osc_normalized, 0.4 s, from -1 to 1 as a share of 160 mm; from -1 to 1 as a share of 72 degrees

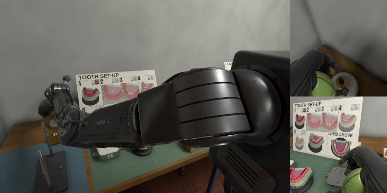R 402 55 135, -9 70 -71, 97 22 10, 44, tips 15 6 125, 15 87 126, 6 44 75, -10 40 66, -22 39 59. L 627 622 71, 44 -12 -89, -27 -96 0, 24, tips 15 -20 124, 16 -74 125, 6 -43 73, -10 -40 65, -21 -39 59. Base. Camera -128 350 482, 89 -22 -41, -23 -97 4

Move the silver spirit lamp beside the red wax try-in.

[0.000, 0.000, 0.000, 0.000, 0.000, 0.000, 0.08, 0.000, 0.000, 0.000, 0.000, 0.000, 0.000, 0.000, 0.000, 0.000, 0.000, 0.000, 0.000, 0.000, 0.000, 0.000, 0.005, 0.007, -0.128, 0.000, 0.000, 0.000, 0.39, 0.000, 0.021, 0.005, 0.003, -0.009, 0.000, 0.000, -0.006, 0.005, 0.000, 0.000, 0.010, -0.006, 0.000, 0.003, 0.000, 0.000, 0.000]
